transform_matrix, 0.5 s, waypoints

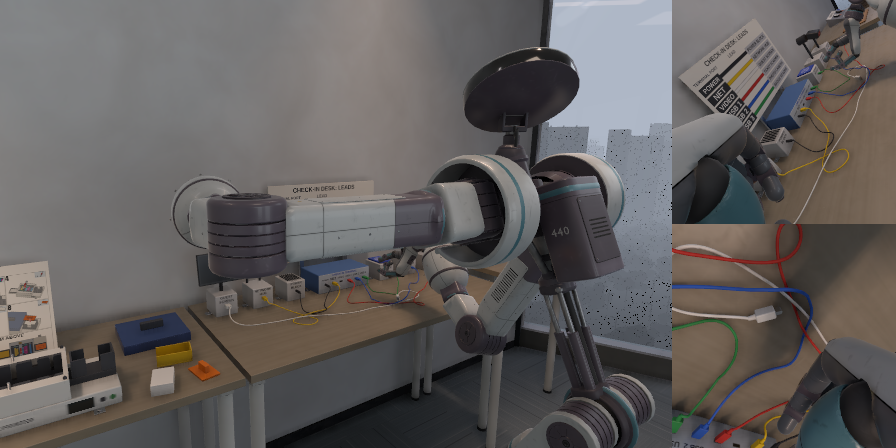R 768 -167 943, 94 28 -20, -30 37 -88, 9, tips 21 37 154, 23 79 154, 9 54 93. L 595 493 1086, 14 -10 -98, -60 78 -17, 9, tips 24 -38 133, 26 -80 135, 9 -54 93. Base. Camera -509 935 1425, 81 -56 -18, -57 -82 0
right matrix: 0.168 -0.299 0.939 0.768 -0.885 0.373 0.277 -0.167 -0.434 -0.878 -0.202 0.943; gripper: 0.009; thumb: 0.021 0.037 0.154; index: 0.023 0.079 0.154; middle: 0.009 0.054 0.093
left matrix: -0.785 -0.602 0.145 0.595 -0.618 0.780 -0.104 0.493 -0.050 -0.171 -0.984 1.086; gripper: 0.009; thumb: 0.024 -0.038 0.133; index: 0.026 -0.080 0.135; middle: 0.009 -0.054 0.093
base: 0.000 0.000 0.000

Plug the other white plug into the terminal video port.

right matrix: 0.557 -0.384 0.736 0.766 -0.825 -0.161 0.541 -0.196 -0.090 -0.909 -0.407 0.943; thumb: 0.021 0.037 0.153; index: 0.023 0.080 0.155; middle: 0.008 0.054 0.093
left matrix: -0.786 -0.602 0.143 0.595 -0.617 0.780 -0.109 0.493 -0.046 -0.174 -0.984 1.086; thumb: 0.024 -0.037 0.133
base: 0.000 -0.001 0.000
